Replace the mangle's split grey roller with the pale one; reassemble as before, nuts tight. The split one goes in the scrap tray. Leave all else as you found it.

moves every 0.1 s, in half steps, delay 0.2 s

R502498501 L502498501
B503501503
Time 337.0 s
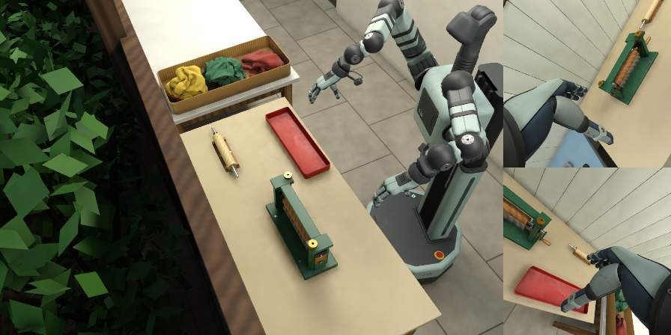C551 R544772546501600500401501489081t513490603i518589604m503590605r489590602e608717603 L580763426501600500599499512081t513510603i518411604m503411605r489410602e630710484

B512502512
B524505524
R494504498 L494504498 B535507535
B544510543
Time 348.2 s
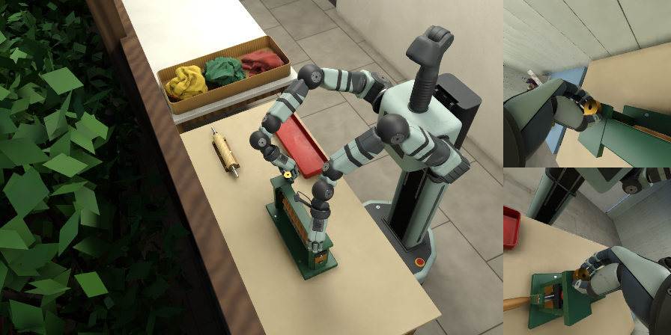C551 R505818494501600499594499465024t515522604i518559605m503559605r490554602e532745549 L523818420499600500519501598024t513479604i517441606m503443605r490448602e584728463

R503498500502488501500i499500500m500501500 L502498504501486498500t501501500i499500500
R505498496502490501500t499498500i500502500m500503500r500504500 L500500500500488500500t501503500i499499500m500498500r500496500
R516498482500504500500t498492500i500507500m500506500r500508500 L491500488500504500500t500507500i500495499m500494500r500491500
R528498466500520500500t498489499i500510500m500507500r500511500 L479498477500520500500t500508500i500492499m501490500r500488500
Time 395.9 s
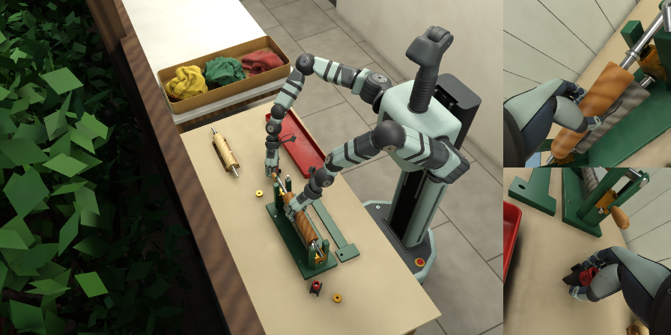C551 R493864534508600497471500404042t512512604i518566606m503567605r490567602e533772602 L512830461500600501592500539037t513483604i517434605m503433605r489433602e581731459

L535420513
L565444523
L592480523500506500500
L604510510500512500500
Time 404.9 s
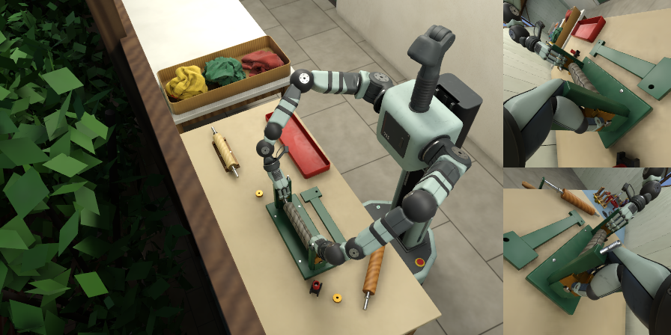C551 R501842491506600502539499408027t513518604i518558605m504558605r489558602e524761562 L530842423495600501537503407028t513486604i518445605m504445606r489445603e594752411

hold
hold
R502480501 L505488494
R502458501 L505464494
R503426500 L505430494e527468497
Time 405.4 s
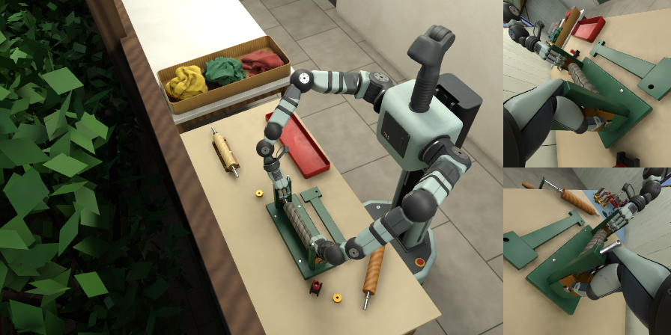C551 R501842491506600502539499408027t513518604i518558605m503558605r489558602e524761562 L530842423495600501536503407027t513485604i517445605m503445606r490446602e594752411

R504402501 L506400495
R504390501 L506388495
R504392501 L504390495
R504394501 L504390495m501513495
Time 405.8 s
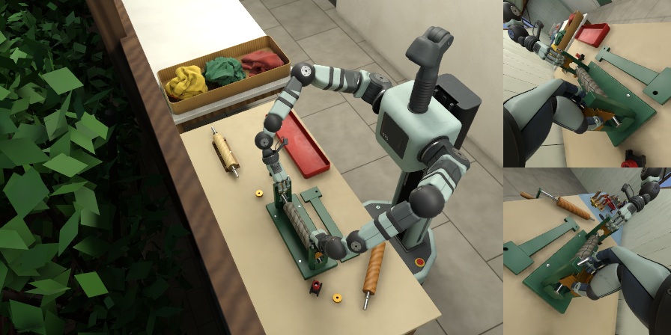C551 R500828491507600502539499408027t513518604i519558605m503558605r489559602e526754565 L530829423496600502536503407027t513484604i517445606m503445606r490445603e599746411

R507400508500502500500 L508398493500496500500
R518430533500512500500e516474542 L525436479500486500500
R530472564500524500500 L540480465500474500500
R534524579500530500500 L548528461500468500500
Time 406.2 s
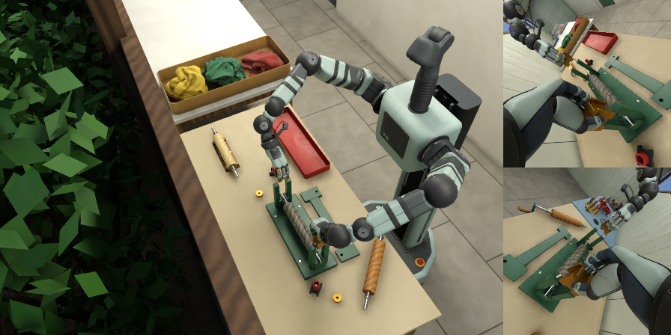C551 R501807492507600502538499407027t513518604i519558605m503558605r489558602e531744566 L531809422496600502538503408027t514485604i517445606m503446606r490447602e605737413

R531558575500534500500t501528490r501496499 L547554463498466499500
R525582561501534498500 L540576465500464497500
R518594546498534499500 L531586468501464498500t499471491m501511495
R516600536500532500500 L525592476500466500500e508542469
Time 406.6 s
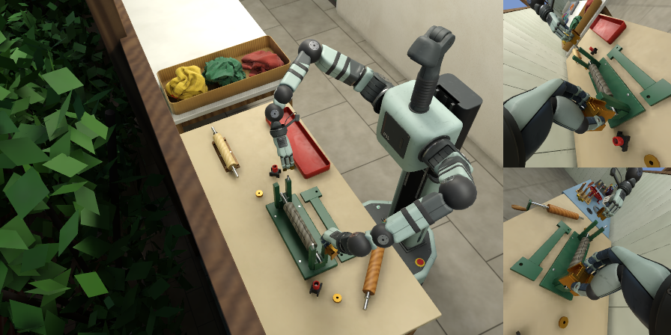C551 R507814507507600500516499401027t514518604i519558605m503558605r490558602e534745586 L540816414496600501558503419027t515485604i517445606m503446606r490447602e615735409

R515600531500532500500 L520594483500466500500
R515598531500532500500 L518588489500466500500
R515598531500532500500 L515586489500468500500
R513590527500528500500e494554515 L512578494500474500500
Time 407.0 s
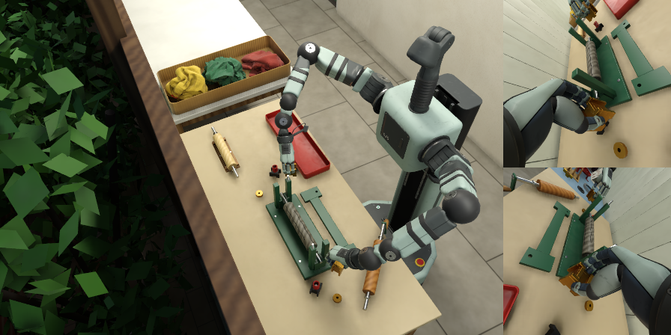C551 R510835514508600499492499400027t513518604i519558605m503558605r490558602e534755596 L545836408497600501577503436027t515485604i517445606m503446606r490447602e618743403

R509580522500524500500 L509570494500480500500t498471491r500504499
R505564514499516502500 L505554496500486500500
R506550509500508500500 L505542496500492500500
R504532505500504500500 L504526501499496502500
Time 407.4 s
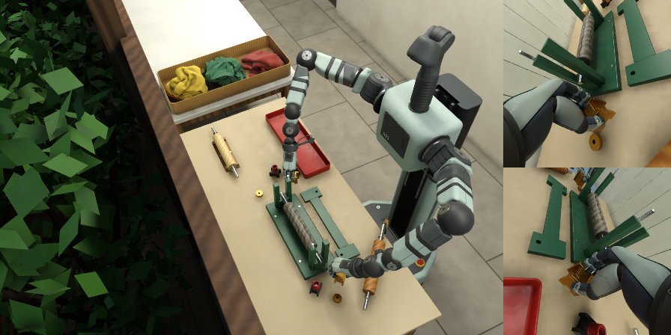C551 R512854519508600498473500404027t513518604i519558605m503558605r490558602e533766600 L547853407497600500587502451027t514485604i517445606m503446606r490447602e616752400

R503518502 L503514502
R502508501 L503504502
hold
hold
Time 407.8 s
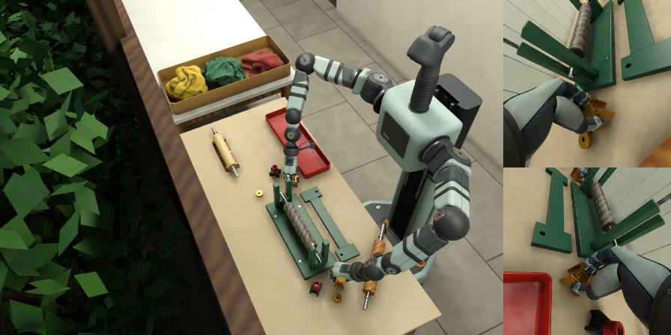C551 R512860520507600497471499404027t513518604i519558605m503558605r490558602e532770599 L547859406497600500588502453027t514486604i517446605m503446606r489447602e614756399

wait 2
R502504504500500500500t500521494i499487497m500493498r500498500
R502502504t500507498i499496499m500498499r500499500 Lt498471491r500505498
Rt500499500i500501500m500501500r500501500
R502500504
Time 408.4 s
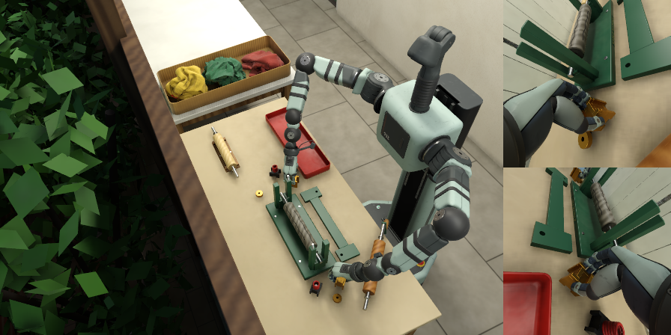C551 R512860520507600497471499404028t513518604i519558606m503558605r490558602e532770599 L547859406497600500588503453027t514486604i517446605m503446606r489447602e614757399

R502498504i500501500m500501500r500501500
R503492502t500499500i500501500m500501500r500502500
R504472495500506500500t500497500i500503500m500504500r500504500 L502496501
R503446490500512500500t500494500i500507500m500507500r500507500
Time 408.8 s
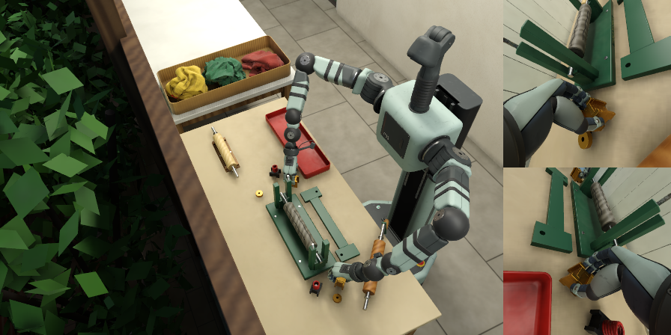C551 R512860520507600497471499404032t514516604i518560606m503560605r490559602e532770599 L547859406497600500588502453027t513486604i517446605m503446606r489447602e614757399

R503418482502518501500t499493500i500509500m500509500r500510500
R504400478502524501500t499491500i499510500m500510500r500511500
R505388474500526503500e512442494
R505388474502526501500t500496500e511442485
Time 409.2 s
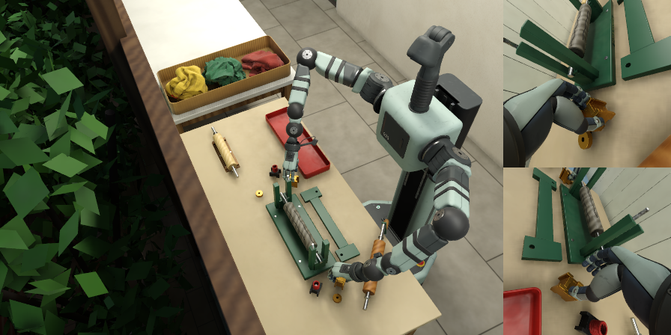C551 R512848517507600497461500408045t513510604i518568606m503568605r490568602e534765600 L547859406497600500588502453027t513486604i517446605m503446606r489447602e614757399

R505388474503526502500t500499500m500502500e511436475
R505390469502528501500
R507404450502528501500
R505426429502528501500
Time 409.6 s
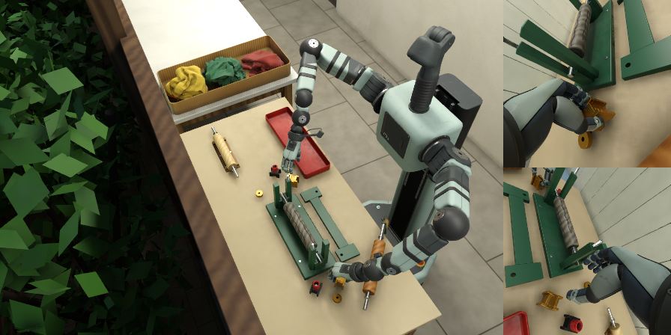C551 R513825511505600497445500417056t513505604i518573606m503573605r490574602e536752598 L547859406497600500588502453027t513486604i517446605m503446606r489447602e614757399

R503466408502528501500
R504504396502528501500
R506540398502528501500e479498353
R505558405500528503500e484520357
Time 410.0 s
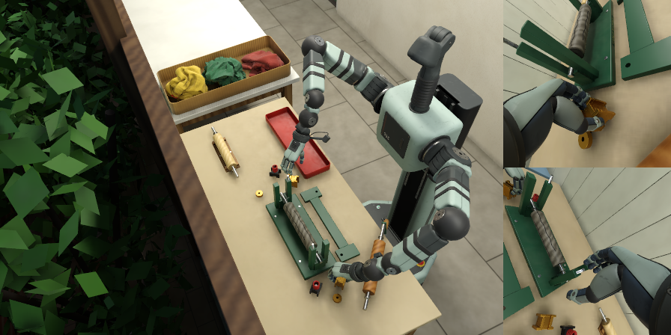C551 R513813495503600498429501429056t513505604i518573606m503574605r490574602e537738581 L547859406497600500588503453027t513486604i517446605m503446606r489447602e614757399

R505566412500526503500e493534361
R505566412500526503500
R505562419499524502500
R505556429499522502500
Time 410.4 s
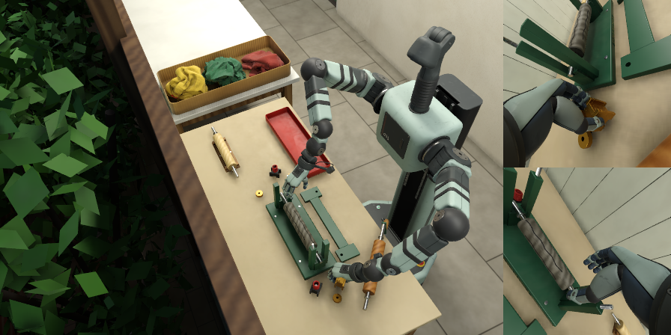C551 R514825475502600499417501445056t513505604i518573606m503574605r490574602e534740551 L547859406497600500588503453027t513486604i517446605m503446606r489447602e614757399

R503544445500518503500
R504534458500514503500
R503524472499510502500
R502514484
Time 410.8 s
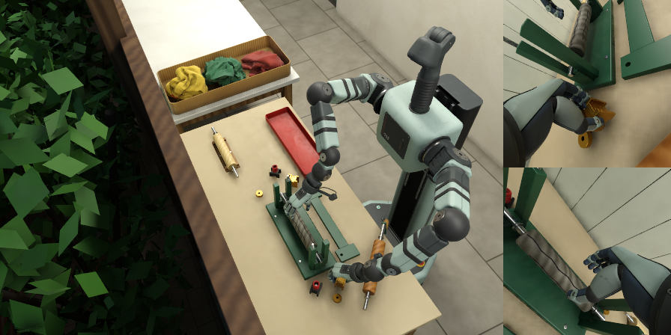C551 R514836460501600499409500458056t513505604i518573606m503574605r490574602e537749529 L547859406497600500588503453027t513486604i517446605m503446606r489447602e614757399

R500504493500502500500 Lt498470491i500516495
R500500500
hold
hold
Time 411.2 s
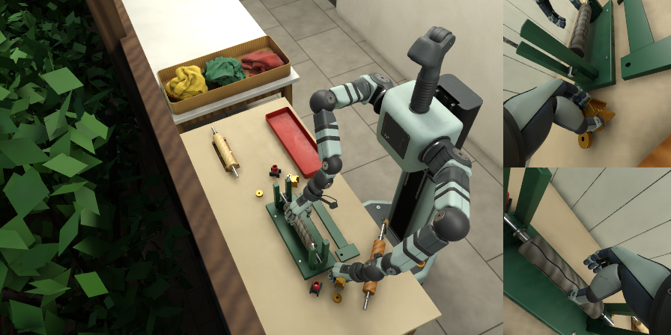C551 R515839456501600499408500461056t513505604i518573606m503574605r490574602e540753523 L547859406497600500588503453027t512486604i517446606m503446606r489447602e614757399

R502498504
hold
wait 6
R501518506
R501538506500502500500
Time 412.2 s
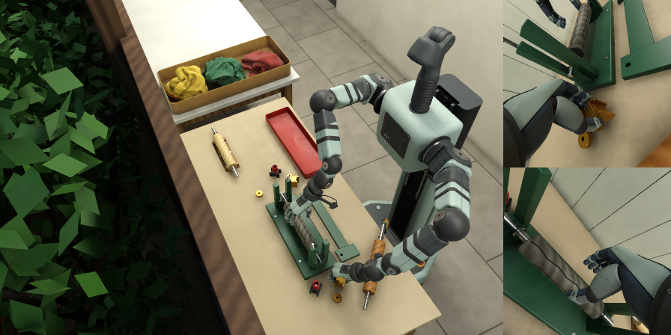C551 R515839457501600499408500461056t513505604i518573606m503574605r490574602e540753523 L547859406497600500588503453027t511486604i518446606m503446606r489446602e614757399

R502548504 Lt501470491i500514495
R502542501t500502500m500498500r500498500
R500530503t500505500i500496500m500495500r500495500
R502520504t500505500
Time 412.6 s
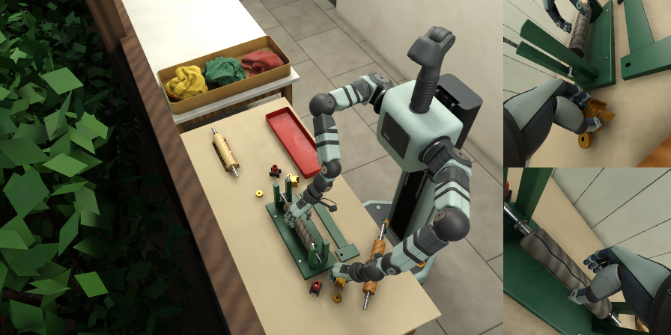C551 R515846457501600499408500462056t513505604i518573606m503574605r490574602e539757521 L547859406497600500588503453027t512486604i518446606m503446606r489446602e614757399

Rt500505500i500496500m500495500r500495500
Rt500505500i500496500m500495500r500495500
Rt500504500i500496500m500495500r500495500
Rt500504500i500495500m500501500r499500500
